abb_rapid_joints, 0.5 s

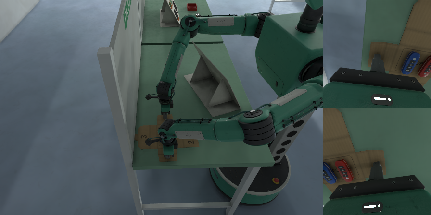R joints 91 14 -124 75 -78 57 -115, 654 -77 14, 0 1 -100, -15 -99 -1, 0. L joints 91 22 -125 69 104 -58 34, 695 185 14, 0 1 -100, -16 -99 -1, 0. Torso joints 660. Base. Camera 833 777 980, -13 -69 -72, -98 20 -1
T_ROB_R: MoveAbsJ [91.3,14.2,-124.3,74.6,-78.3,57.0,-114.7], vmax, fine, tool0;
T_ROB_R: g_MoveTo 0.0;
T_ROB_L: MoveAbsJ [90.9,22.1,-124.9,69.4,104.0,-58.4,34.0], vmax, fine, tool0;
T_ROB_L: g_MoveTo 0.0;
Set_torso [660.3];
Set_base [0.0,0.0,0.0];

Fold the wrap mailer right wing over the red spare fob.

T_ROB_R: MoveAbsJ [93.4,15.6,-126.4,83.9,-81.8,54.6,-106.6], vmax, fine, tool0;
T_ROB_R: g_MoveTo 1.4;
T_ROB_L: MoveAbsJ [91.5,27.0,-124.0,80.1,97.6,-58.0,41.4], vmax, fine, tool0;
Set_torso [658.9];
Set_base [0.1,0.0,0.0];
